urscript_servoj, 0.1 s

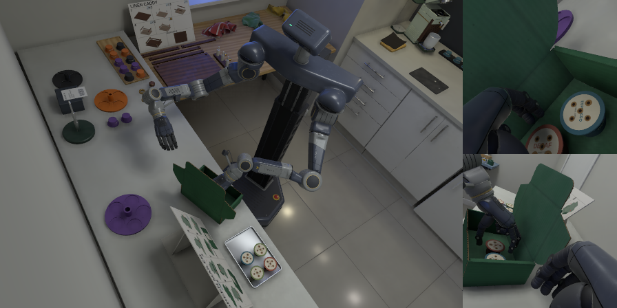R joints 54 51 -44 69 91 -90 -53, 529 -261 154, -2 42 -91, 55 76 34, 24, tips 15 27 124, 21 67 125, 5 66 125, -13 67 122, -28 69 109. L joints 24 50 -82 86 19 -59 46, 556 -3 38, 13 -5 -99, -93 34 -14, 75, tips 15 -2 124, 24 -92 125, 6 -92 125, -10 -40 66, -21 -39 59. Torso joints 634. Base. Camera 1215 357 1334, -56 -26 -79, -60 78 16
servoj([0.9363, 0.8907, -0.7628, 1.2096, 1.5955, -1.5744, -0.9251]) # right
rq_move(191) # right
set_thumb([0.015, 0.027, 0.124]) # right
set_index([0.021, 0.067, 0.125]) # right
set_middle([0.005, 0.066, 0.125]) # right
set_ring([-0.013, 0.067, 0.122]) # right
set_little([-0.028, 0.069, 0.109]) # right
servoj([0.4234, 0.8706, -1.4392, 1.4986, 0.3313, -1.0216, 0.7995]) # left
rq_move(55) # left
set_thumb([0.015, -0.002, 0.124]) # left
set_index([0.024, -0.092, 0.125]) # left
set_middle([0.006, -0.092, 0.125]) # left
set_ring([-0.010, -0.040, 0.066]) # left
set_little([-0.021, -0.039, 0.059]) # left
set_torso([0.634])
set_base([0.000, 0.000, 0.0000])

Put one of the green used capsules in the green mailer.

servoj([0.9363, 0.8923, -0.7623, 1.2118, 1.5960, -1.5751, -0.9221]) # right
rq_move(192) # right
set_thumb([0.014, 0.027, 0.125]) # right
set_index([0.021, 0.066, 0.125]) # right
set_little([-0.028, 0.070, 0.109]) # right
servoj([0.4326, 0.9557, -1.3989, 1.5862, 0.4210, -1.1261, 0.7859]) # left
set_thumb([0.015, -0.001, 0.124]) # left
set_ring([-0.010, -0.040, 0.065]) # left
set_torso([0.633])
set_base([0.000, 0.000, 0.0001])
